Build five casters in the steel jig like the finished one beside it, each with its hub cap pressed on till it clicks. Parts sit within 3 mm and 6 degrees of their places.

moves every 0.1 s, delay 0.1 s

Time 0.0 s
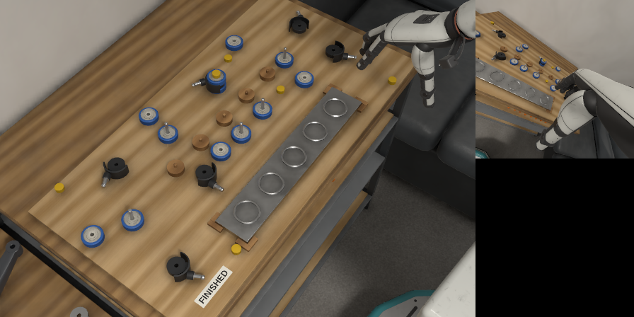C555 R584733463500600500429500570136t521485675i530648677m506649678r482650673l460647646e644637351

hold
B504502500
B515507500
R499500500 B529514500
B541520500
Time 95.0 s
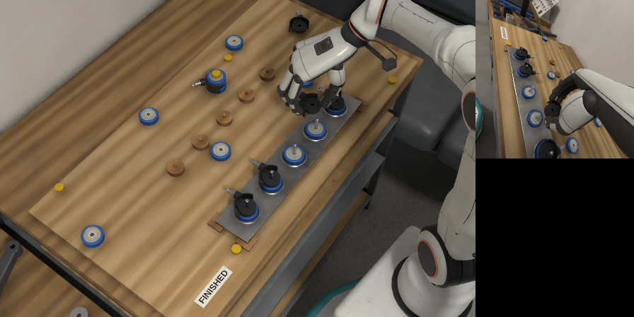C555 R544768477500600500401500486043t521534677i533597678m509599678r486561579l469559572e600670392

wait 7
R500500499
hold
hold
hold
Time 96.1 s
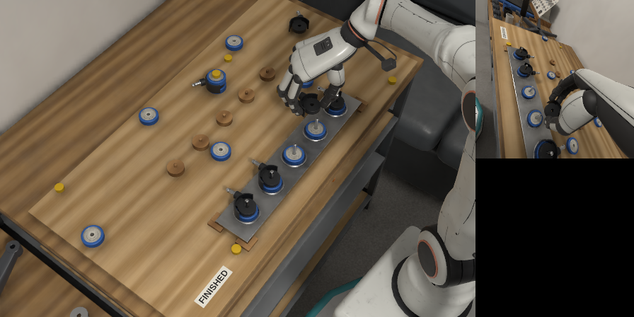C555 R544768477500600500401500486043t521534677i533597678m508599678r486561579l469559572e600670392

R502500498
R504502496
R506504494
R507506494
R507507494
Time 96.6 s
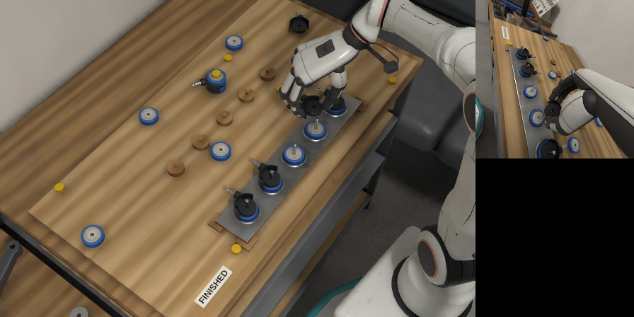C555 R546770475500600500401500486043t521534677i533597678m509599678r486561579l469559572e600669391

R506508495500501500500
R504510497
R502510499
R500508499
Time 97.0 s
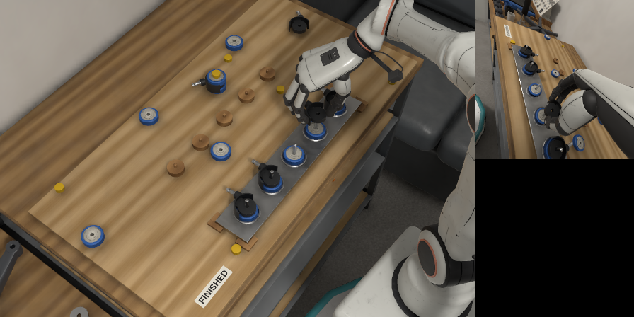C555 R548774474500600500401500487043t521534677i533597678m508599678r486561579l469559572e600669391

R500506499
R500504499
R500502500
hold
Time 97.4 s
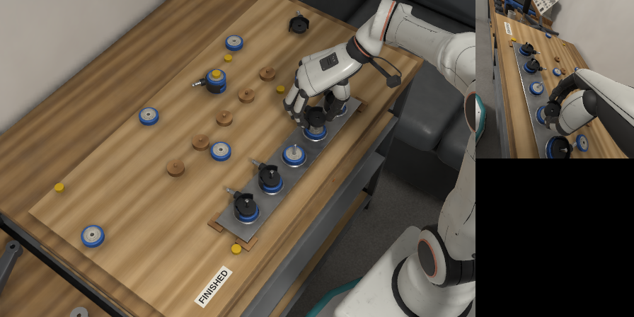C555 R547776474500600500401500487043t521534677i533597678m508598678r486561579l469559572e600670391

hold
hold
R501502499
R501505499
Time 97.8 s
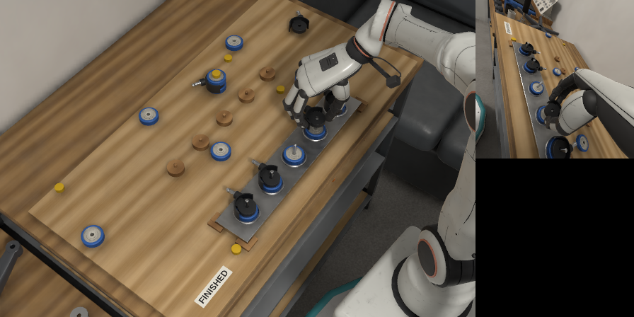C555 R548777474500600500401500487043t521534677i533597678m508598678r486561579l469559572e600670392

R500509499
R500511500
R500511500t500514497
R501509500t500511498i500495499m500493498
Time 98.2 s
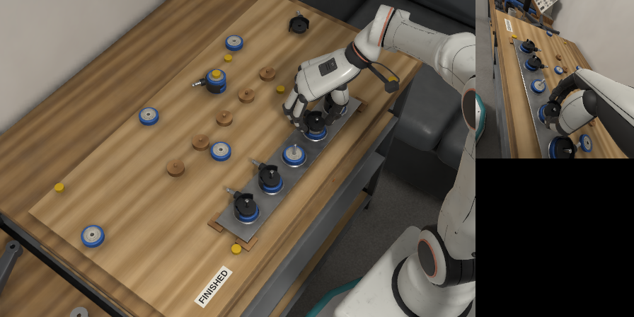C555 R547781474500600500401500487043t521534677i533597678m508598678r486561579l469559572e600670394

R501506499t500504499i500498499m500498499
R500503499t500499500i500501500m500501500
Rt500499500i500502500m500501500
Rt500499500i500502500m500502500
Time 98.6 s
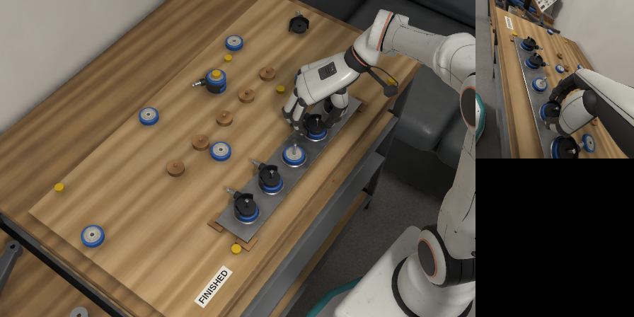C555 R548783474500600500401500487047t520531677i534599678m509600678r486561579l469559572e600670394

Rt500498500i500503500m500503500
Rt501495500i500506500m500506500r500499502l500499502
Rt501493500i500508500m500507500r500500505
Rt501495500r500499506l501497507
Rr500495506l501499504
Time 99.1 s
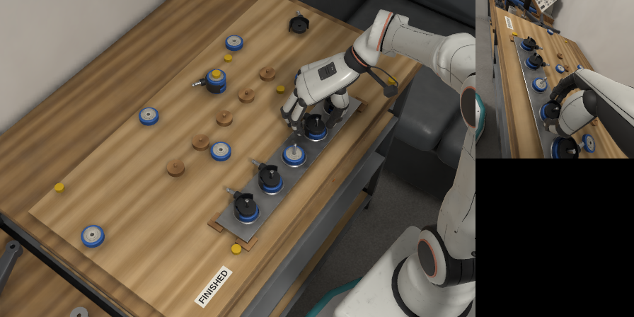C555 R547783474500600500401500487060t521526677i534606678m509607678r486561583l469558574e600670394

R501497500r500496506l502497505
R501492500r500499506l501498504
R500485504500501500500r500501505l501498504
R500479514500504500500r500500503
